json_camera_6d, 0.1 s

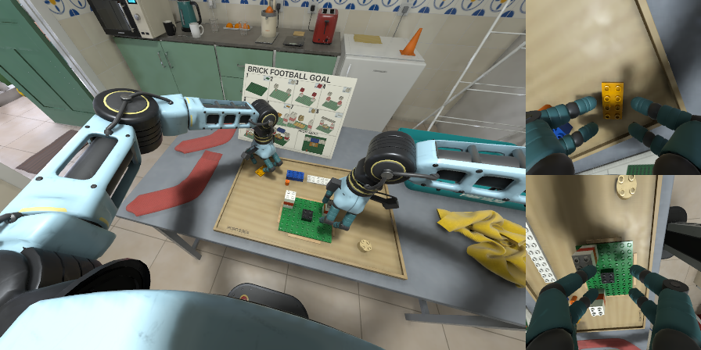R 183 98 469, -12 58 81, -33 75 -58, 43, tips 19 -30 131, 19 30 131, -19 30 131, -19 -30 131. L 2 -35 670, 0 61 79, -70 -56 44, 37, tips 18 27 111, 19 -27 111, -19 -27 111, -19 27 111. Base. Camera 546, 0 -61 -79
{"right": {"position": [0.183, 0.098, 0.469], "rotation": [0.936, 0.336, -0.103, -0.331, 0.746, -0.578], "gripper": 0.043, "thumb": [0.019, -0.030, 0.131], "index": [0.019, 0.030, 0.131], "middle": [-0.019, 0.030, 0.131], "ring": [-0.019, -0.030, 0.131]}, "left": {"position": [0.002, -0.035, 0.670], "rotation": [-0.712, 0.557, -0.427, -0.702, -0.561, 0.438], "gripper": 0.037, "thumb": [0.018, 0.027, 0.111], "index": [0.019, -0.027, 0.111], "middle": [-0.019, -0.027, 0.111], "ring": [-0.019, 0.027, 0.111]}, "base": [0.000, 0.000, 0.000]}

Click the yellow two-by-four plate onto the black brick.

{"right": {"position": [0.245, 0.133, 0.453], "rotation": [0.920, 0.338, -0.198, -0.389, 0.728, -0.565], "gripper": 0.044, "thumb": [0.019, -0.030, 0.131], "index": [0.019, 0.030, 0.131], "middle": [-0.019, 0.030, 0.131], "ring": [-0.019, -0.030, 0.131]}, "left": {"position": [0.002, -0.017, 0.692], "rotation": [-0.712, 0.558, -0.427, -0.702, -0.562, 0.437], "gripper": 0.037, "thumb": [0.018, 0.027, 0.111], "index": [0.019, -0.027, 0.111], "middle": [-0.019, -0.027, 0.111], "ring": [-0.019, 0.027, 0.111]}, "base": [0.000, 0.000, 0.000]}
